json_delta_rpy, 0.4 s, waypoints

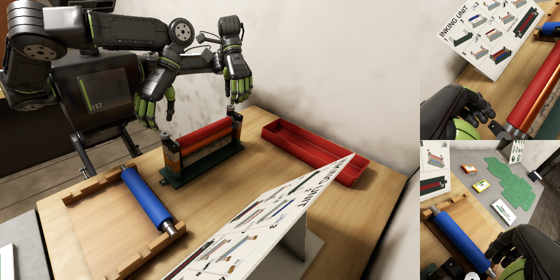R 434 32 1028, 0 0 -100, 24 -97 0, 39, tips 15 20 124, 21 74 125, 4 75 125, -12 76 122, -28 78 110. L 436 302 1023, -1 0 -100, -91 41 1, 40, tips 15 -20 125, 21 -75 125, 4 -76 125, -12 -76 122, -28 -78 109. Base. Camera 867 -193 1321, -59 55 -60, 67 75 3

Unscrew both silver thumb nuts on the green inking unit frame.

{"right": {"position": {"x": -0.7, "y": 9.4, "z": -0.2}, "rotation": {"roll": 0.1, "pitch": -0.4, "yaw": -1.0}, "thumb": {"thumb_x": -0.4, "thumb_y": -0.7, "thumb_z": 0.1}, "index": {"index_x": 0.0, "index_y": -0.4, "index_z": 0.1}, "middle": {"middle_x": 0.0, "middle_y": 0.0, "middle_z": 0.2}, "ring": {"ring_x": 0.0, "ring_y": -0.1, "ring_z": 0.0}, "little": {"little_x": 0.0, "little_y": -1.1, "little_z": 0.0}}, "left": {"position": {"x": -4.5, "y": 8.7, "z": -0.1}, "rotation": {"roll": -0.1, "pitch": 0.1, "yaw": -0.7}, "grip": 0.43, "thumb": {"thumb_x": 0.2, "thumb_y": 1.5, "thumb_z": 0.3}, "index": {"index_x": 0.0, "index_y": -0.7, "index_z": -0.3}, "middle": {"middle_x": 0.0, "middle_y": 1.0, "middle_z": 0.4}, "ring": {"ring_x": 0.0, "ring_y": 1.3, "ring_z": 0.0}, "little": {"little_x": 0.2, "little_y": 0.8, "little_z": -0.1}}, "base": {"forward": -0.1, "left": 0.1, "turn_left": 0.0}}
